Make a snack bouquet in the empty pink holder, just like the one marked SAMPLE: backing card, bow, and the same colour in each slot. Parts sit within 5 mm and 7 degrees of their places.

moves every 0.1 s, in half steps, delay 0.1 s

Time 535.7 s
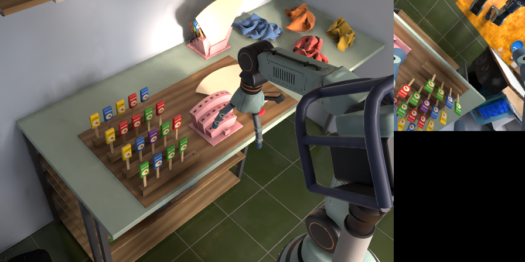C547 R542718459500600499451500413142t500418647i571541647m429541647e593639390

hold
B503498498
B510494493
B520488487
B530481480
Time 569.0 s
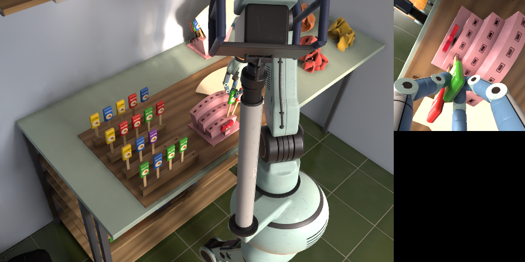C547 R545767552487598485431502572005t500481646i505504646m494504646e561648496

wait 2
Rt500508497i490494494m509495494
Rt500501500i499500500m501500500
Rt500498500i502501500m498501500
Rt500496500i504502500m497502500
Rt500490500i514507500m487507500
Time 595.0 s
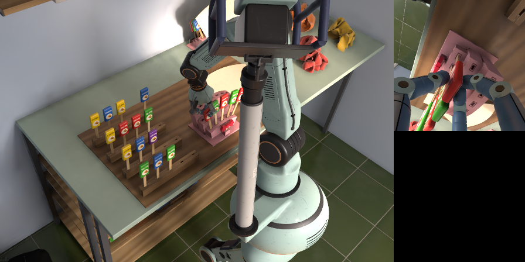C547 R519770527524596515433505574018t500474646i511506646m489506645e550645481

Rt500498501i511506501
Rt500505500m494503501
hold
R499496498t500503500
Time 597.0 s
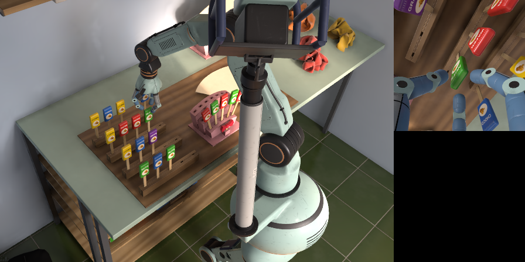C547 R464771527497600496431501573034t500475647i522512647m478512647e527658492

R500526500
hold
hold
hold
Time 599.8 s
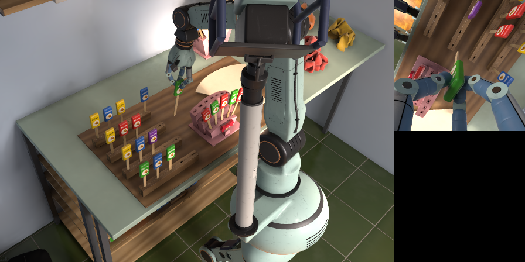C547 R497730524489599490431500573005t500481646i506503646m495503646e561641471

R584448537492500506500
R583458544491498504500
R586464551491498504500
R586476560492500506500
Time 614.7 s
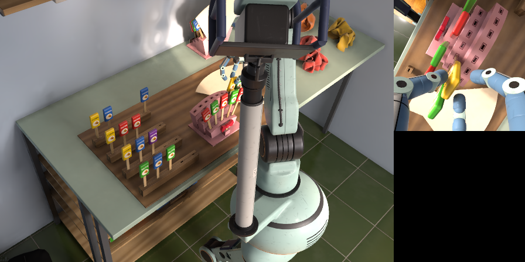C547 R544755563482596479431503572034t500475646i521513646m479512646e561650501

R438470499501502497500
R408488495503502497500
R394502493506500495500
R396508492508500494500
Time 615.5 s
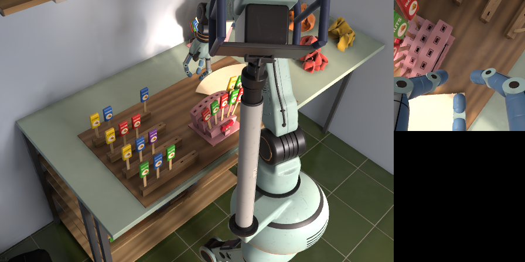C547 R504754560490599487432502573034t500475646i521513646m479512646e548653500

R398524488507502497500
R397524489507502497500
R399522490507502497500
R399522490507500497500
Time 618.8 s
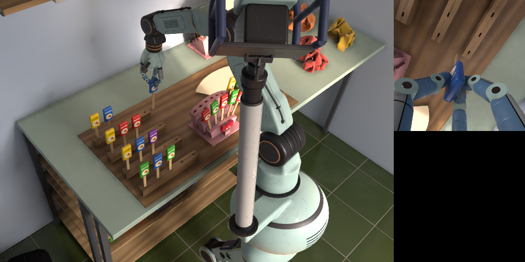C547 R472755550495600497431499573005t500481646i505503646m494503646e536656496

R596456475497500499500
R600458479496500500500
R603460485
R603462491496500500500
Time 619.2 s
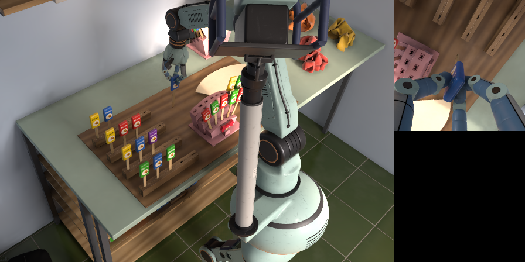C547 R493745545494600495431500573005t500481646i505503646m494503646e550646486

R604466497
R607472505495498498500
R608484517
R604498528496500500500
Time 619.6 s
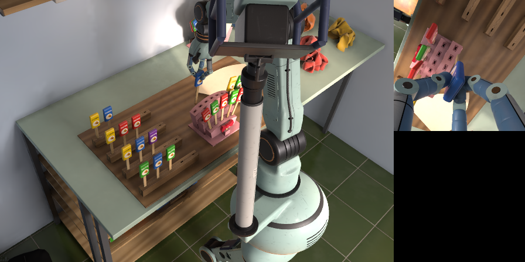C547 R516738545494599492431501572005t500481646i505503646m494503646e559642479

R591518538496500500500
R572536542
R546544534
R522540521
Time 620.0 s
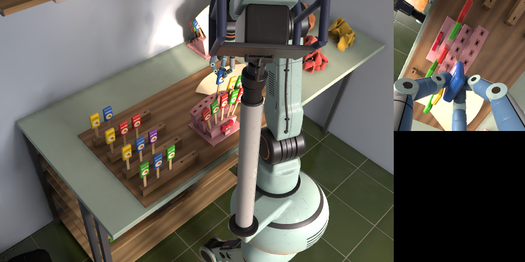C547 R533742551493599490431503572005t500481646i505503646m494503646e560643482

R508526507
R502512504
hold
hold
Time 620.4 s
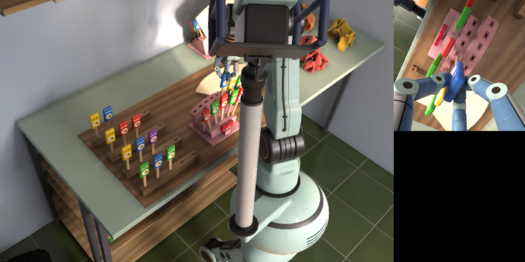C547 R536748554494599490431503572005t500481646i505503646m494503646e560644486

hold
R501502497
R501504493
hold
R500502496
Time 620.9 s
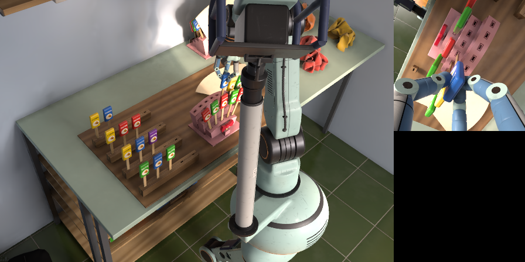C547 R536749553494599490431503572005t500481646i505503646m494503646e560644486

R499506498
R499512498
R500518500498500501500
R498520501
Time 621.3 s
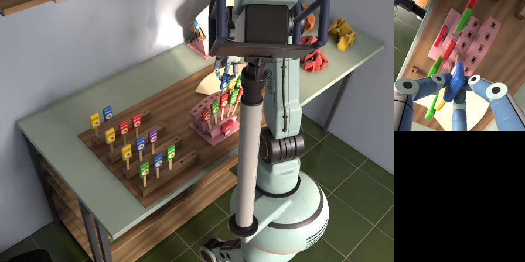C547 R536750553494599490431503572005t500481646i505503646m494503646e560644486

R499524503497500499500
R499524503497498499500
R497522503
R499518503498500501500
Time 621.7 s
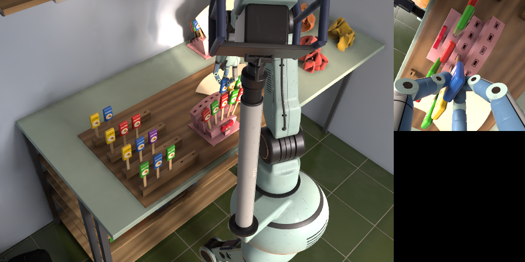C547 R535755553494599488430505571005t500481646i505503646m494503646e558646491

R500510500
hold
R500500500
hold
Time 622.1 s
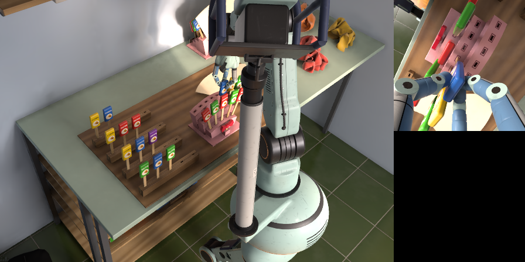C547 R535757553494599487430505572005t500481646i505503646m494503646e558646492

Rt500512495i486492491m514492491
Rt500504498i495497497m505497497
Rt500499500i501501500m499501500
Rt500497500i503501500m497501500
Rt500495500i504502500m496502500
Rt500489500i514508500m486507500
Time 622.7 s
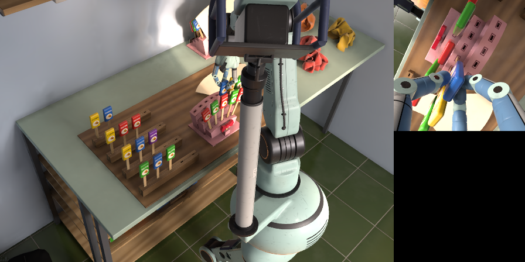C547 R535757553494599487430505572012t500477647i508505646m492505646e558646492

Rt500491500m487507500
Rt500498500i511506500
Rt500505500
hold
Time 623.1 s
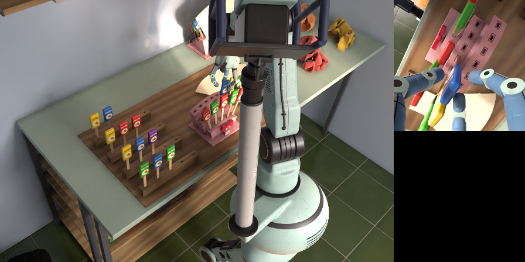C547 R535757553494599487430505572035t500471647i521512646m479512646e558646492

Rm499501501
R500498500
R500494500
R501484502
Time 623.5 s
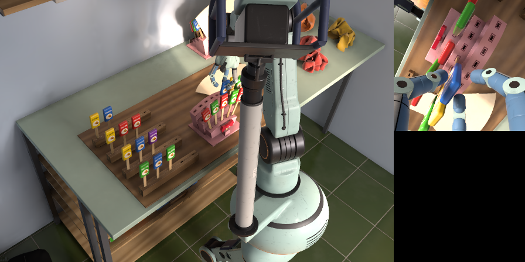C547 R535757553494599487430505572034t500475647i522513646m478513647e558646491

R498474501
R487464490
R471462480
R445476461
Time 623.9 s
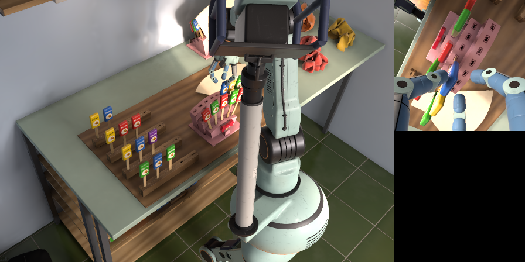C547 R532750552494599487430505572034t500475647i522513646m478513647e559645487

R425494446502500499500
R419506436
R418510434503500501500
R420512433503500501500
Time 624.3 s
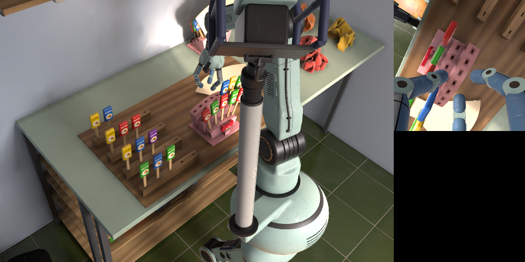C547 R518750540495599489430505572034t500475647i522513646m478513647e558643482

R421514432503500501500
R421516432503500501500
R421518430503502501500
R422518430
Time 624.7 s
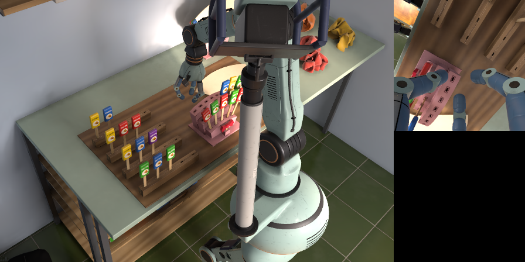C547 R499753524496600492431503572034t500475647i522513646m478513647e554643478

R423520431503500501500
R421520430
R421522430502500499500
R422522430
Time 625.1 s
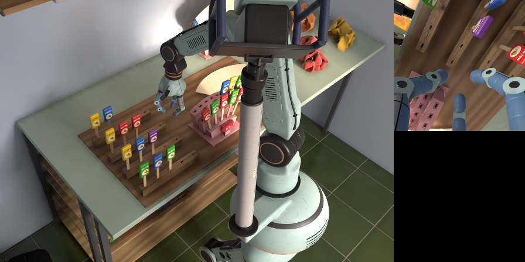C547 R482757509497600495431501572034t500475647i522513646m478513647e547645478

R423522431501500502500
R422524430501500502500
R424528433501500502500
R438538449501500502500
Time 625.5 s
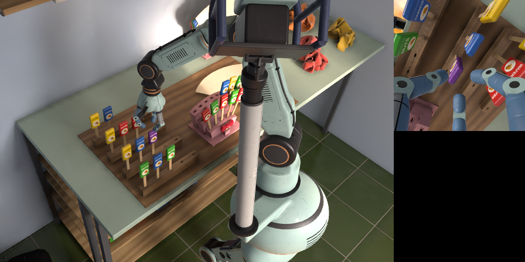C547 R466763494497600496431500572034t500475647i522513646m478513647e536649477

R455550463
R477550482
R493544494
R500526500
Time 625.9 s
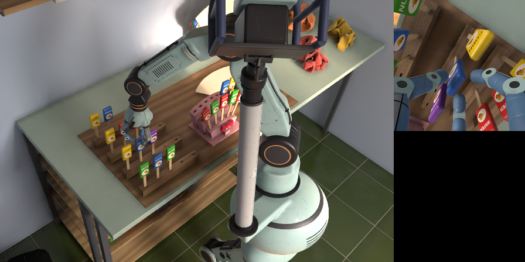C547 R460772489497600496431500572034t500475647i522513646m478513647e527653478

hold
hold
hold
R499498503t500505500i496498500m505497500
R498498505
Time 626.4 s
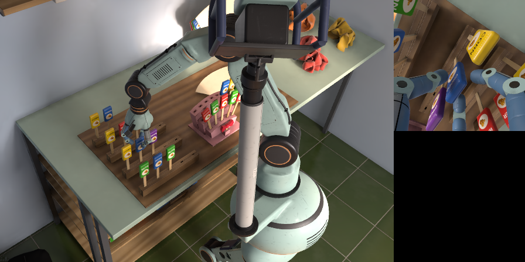C547 R460774489496600496431500572034t500475647i522513646m478513647e527654478

Rt500505500i496498500m505497500
Rt500505500i496497500m505497500
Rt500505500i496497500m505497500
Rt500501500i496497500m505497500
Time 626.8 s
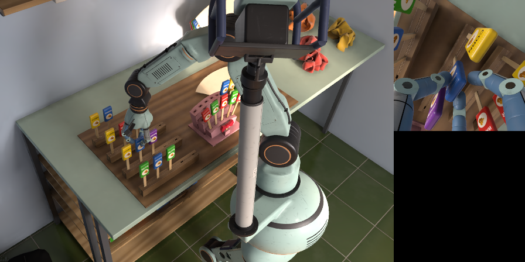C547 R460773490496600496431500572021t500481647i517510647m485509647e527654478

Ri496498500m506497499
R498500501i496498500m506497499
Ri495497500m501499499
Ri495497500
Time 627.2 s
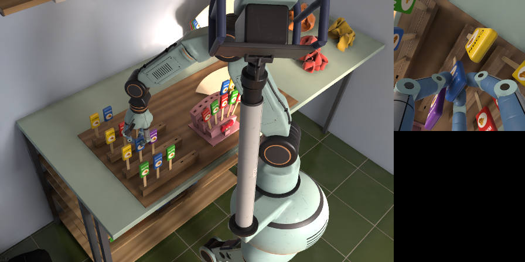C547 R460773490496600496431500572014t500480647i513507647m490506647e527654478

R500498500i495497500
R500482500i495497499
R500460500i494496499
R499436498t500505498i495496497m503498498
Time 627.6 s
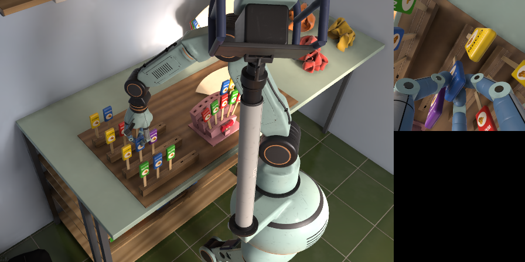C547 R460772490496600496431500572013t500480647i509506648m489507646e528653478

R498416496t500511495i489493492m511494494
R500402496t500516492i483489487m517490489
R505398496t500517492i483488487m516490490
R515400504501500497500i484488488
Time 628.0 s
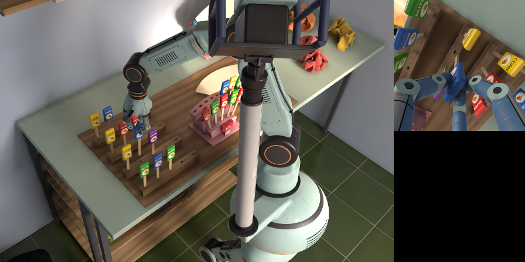C547 R460752489496600496431500572006t500482646i505505646m493505644e539647474

R528402514500500496500
R543412527500500496500m514491490
R554424537500500496500i485488488
R565440548502500495500
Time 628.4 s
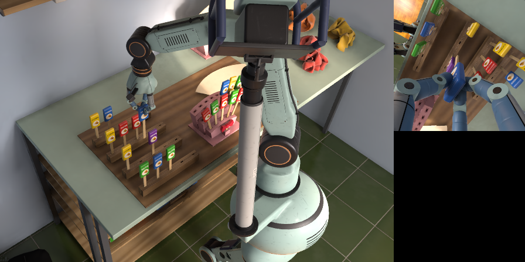C547 R465734492497600497431500572006t500482646i505505646m493505644e547644473

R575458556
R581476563502500495500
R581488564
R580502567502500495500
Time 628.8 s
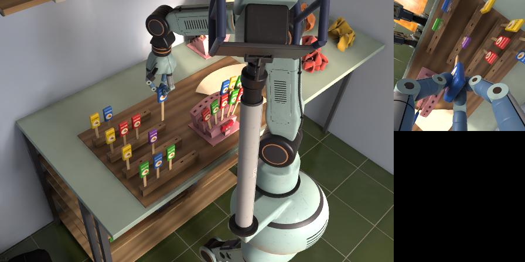C547 R483723505500600498431502572006t500482646i505505646m494505644e561640470

R580512567
R579522568502500495500
R577530569
R574536568
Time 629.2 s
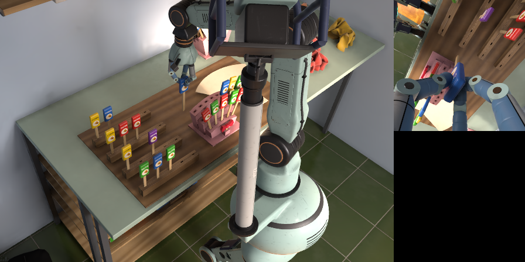C547 R498725518502600498431503572006t500482646i505505646m494505644e564640468

R571540567503500497500
R571548567
R567554566503500497500
R560558561
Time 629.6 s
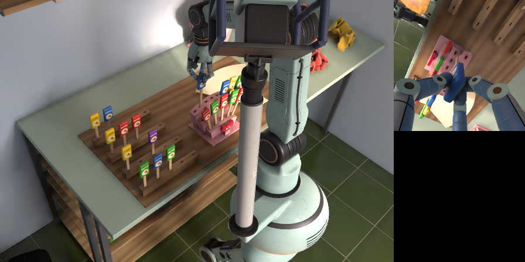C547 R515735534503600498431503572006t500482646i505505646m494505644e562640471

R552558553
R537548538
R522538525
R510524513i486488489
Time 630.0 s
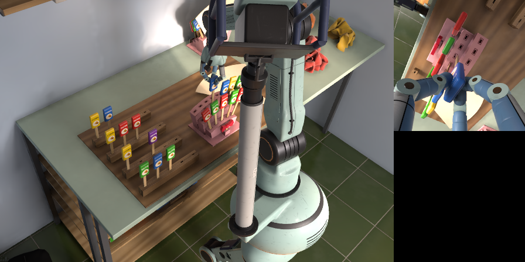C547 R524745543504600498431504572006t500482646i505505646m494505644e560642477

R503510503501500497500
R500502500
hold
hold
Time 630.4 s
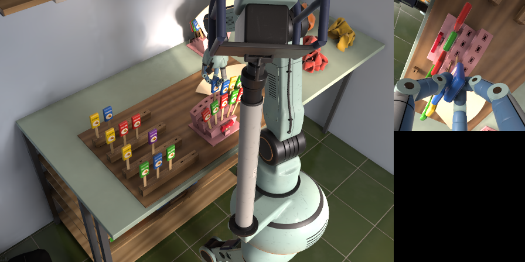C547 R526748545505600499431504572006t500482646i505505646m494505644e559642479

hold
R500504496
R500506491
R499504492
R499504494
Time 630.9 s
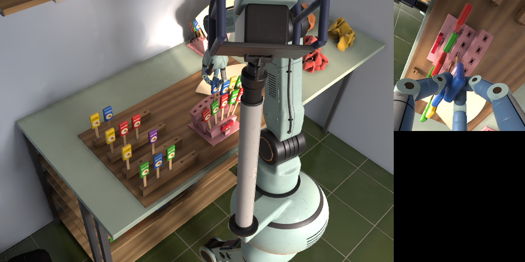C547 R526749544505600499431504572006t500482646i505505646m494505644e559642478

R501508497
R500512500
R501516502498500501500
R502520504
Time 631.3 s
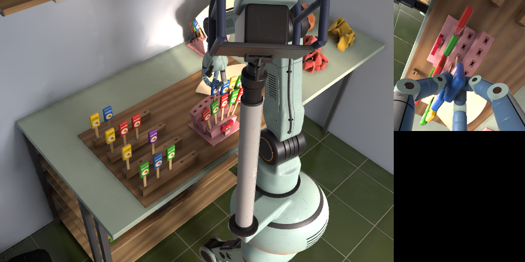C547 R526750543505600499431504572006t500482646i505505646m494505644e559642479

R502524505498500501500
R503524507496498502500i487488490m515491489
R502522505
R502518504498500501500m514491490
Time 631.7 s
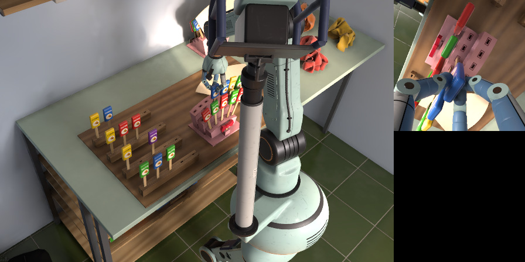C547 R526756545504600497430505572006t500482646i505505646m494505644e557644483

R501510502
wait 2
Rt500508497i493494496m507495496
Rt500499500i499500500m501500500
Rt500498500i502501500m498501500
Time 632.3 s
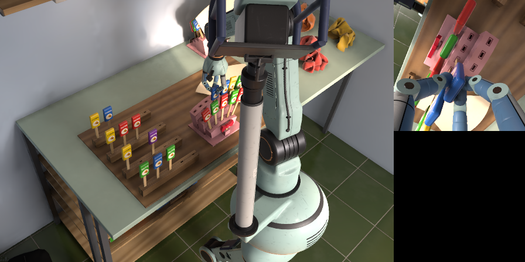C547 R526757545504600496430505572006t500482647i506505646m494505644e557644484

R500502500t500496500i504502500m497502500
Rt500491500i514507500m489506501
Rt500490499i514507500m488506501
Rt500496500m490505502
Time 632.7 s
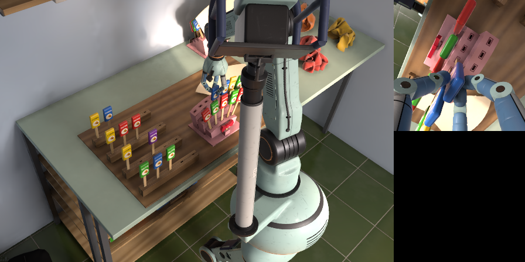C547 R526757545504600496430505572022t500474647i513509646m487509645e556644484

Rt500502500m494503501
R500498500t500504500
hold
R500490500m499500500
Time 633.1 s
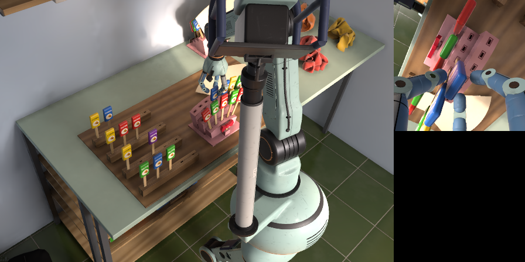C547 R526757545504600496430505572034t500474647i521513646m480512646e557644484

R499480498
R491470491
R478464481m499500500
R458470464
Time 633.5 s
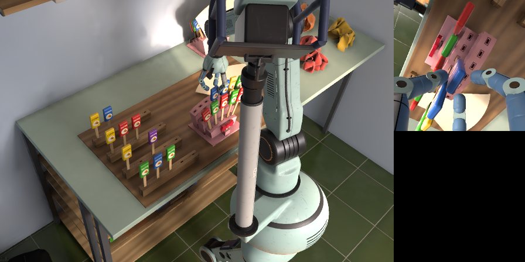C547 R525752544504600496431505572034t500475646i521513646m479512646e558643480

R437490447
R423506436499500503500
R419512431
R419512431498500505500
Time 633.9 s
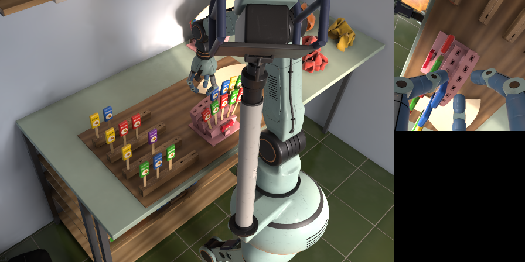C547 R511750532503600497430505572034t500475646i521513646m478512646e557642477

R419514431
R420514433
R419514431500502504500
R420516433498502505500
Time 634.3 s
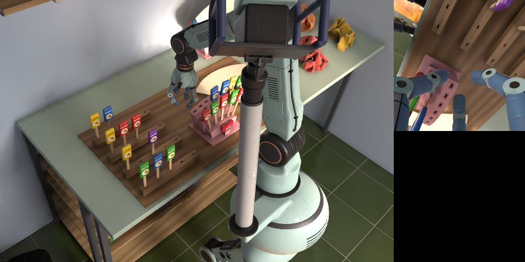C547 R494753517502600497430504572034t500475646i521513646m478512646e552643477

R419516431498500505500
R420518433498500505500
R419518431
R419518431500502504500
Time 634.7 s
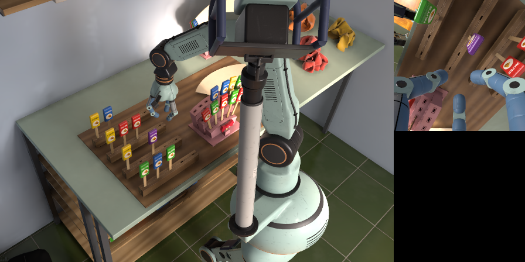C547 R477757502499600497431502572034t500475646i521513646m478512646e543646477

R420520433
R420520433498500505500
R420522435
R430532441
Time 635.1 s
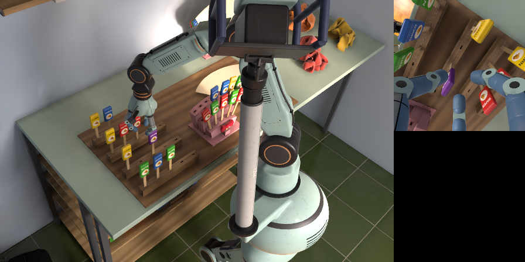C547 R460760488497600497431500573034t500475646i521513646m478512646e531651475

R445548455
R465554472
R486550489
R497536497
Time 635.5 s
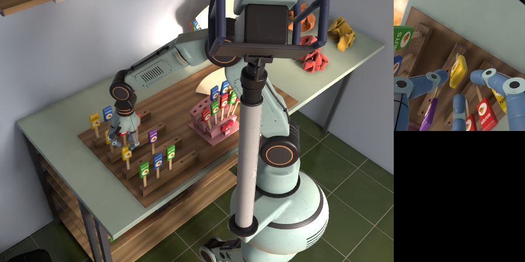C547 R449770479497600497431500573034t500475646i521513646m478512646e521656474

hold
hold
hold
R498502505t500505500i497497500m504498500
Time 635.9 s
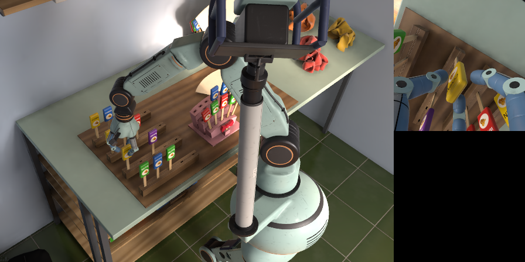C547 R450773479497600496431500573034t500475646i521513646m478512646e520657474

R497504508
Rt500505500i497497500
R498502501t500505500i496498500m504498500
Rt500505500i496498500m504498500
